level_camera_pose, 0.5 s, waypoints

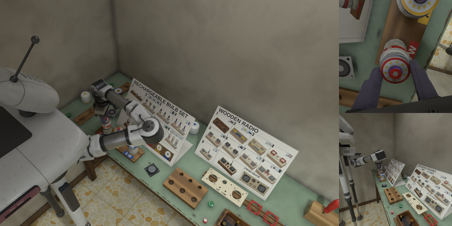R -270 1076 905, 0 100 -1, -14 -1 -99, 42. Base. Camera 1199, 5 74 67, 100 -7 0
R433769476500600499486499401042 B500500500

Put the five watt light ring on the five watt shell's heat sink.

R432771476500600499486499401057
